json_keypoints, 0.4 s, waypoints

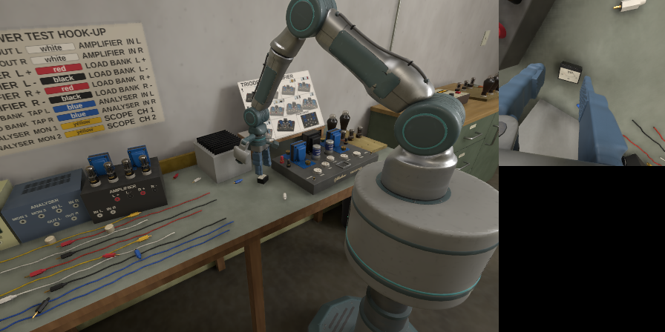R 573 10 47, 0 0 -100, -17 98 0, 59. Base. Camera -43 697 589, 61 -62 -49, -74 -67 -7
{"arm": {"points": [573.4, 10.5, 167.1, 580.3, -28.6, 47.1, 566.6, 49.2, 47.0]}, "base": [0.0, 0.0, 0.000]}

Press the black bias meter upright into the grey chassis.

{"arm": {"points": [572.2, 9.8, 149.5, 580.0, -29.2, 29.5, 566.0, 49.1, 29.5]}}
